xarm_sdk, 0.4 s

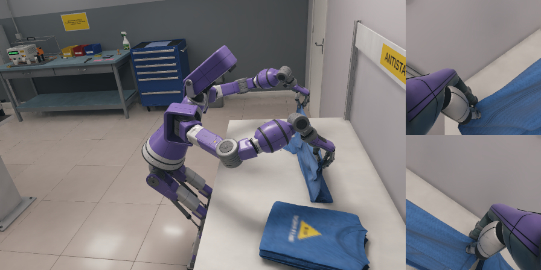R 678 -308 203, 0 0 -100, 100 0 0, 0, tips 15 37 124, 21 51 126, 6 50 125, -12 47 122. L 651 281 204, 0 0 -100, -100 0 0, 0, tips 15 -36 125, 22 -50 126, 3 -51 125, -13 -48 122. Base. Camera 466 -1424 939, -22 86 -46, 98 18 -11
right.set_servo_cartesian([678.2, -308.5, 203.3, 179.8, -0.1, 90.1])
right.set_gripper_position(0)
right.move_thumb(15.2, 36.6, 124.5)
right.move_index(21.2, 51.4, 125.9)
right.move_middle(5.5, 49.8, 125.3)
right.move_ring(-12.5, 46.8, 121.9)
left.set_servo_cartesian([650.6, 280.6, 203.8, 179.8, 0.2, -90.1])
left.set_gripper_position(0)
left.move_thumb(15.0, -35.9, 124.9)
left.move_index(21.6, -50.5, 125.7)
left.move_middle(2.7, -50.9, 125.5)
left.move_ring(-12.9, -47.8, 122.4)
base.move(0.0, 0.0, 0.0)

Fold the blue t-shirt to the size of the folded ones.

right.set_servo_cartesian([647.2, -308.5, 177.1, 179.9, -0.2, 90.1])
right.move_thumb(21.2, 80.5, 98.5)
right.move_index(18.3, 23.5, 110.8)
right.move_middle(4.8, 37.1, 118.5)
right.move_ring(-12.5, 46.7, 121.9)
left.set_servo_cartesian([622.2, 280.3, 178.9, 179.7, 0.2, -90.1])
left.move_thumb(21.7, -80.6, 98.3)
left.move_index(17.5, -23.3, 110.6)
left.move_middle(5.2, -37.9, 117.7)
left.move_ring(-12.6, -47.0, 122.0)
base.move(-0.1, 0.2, 0.0)
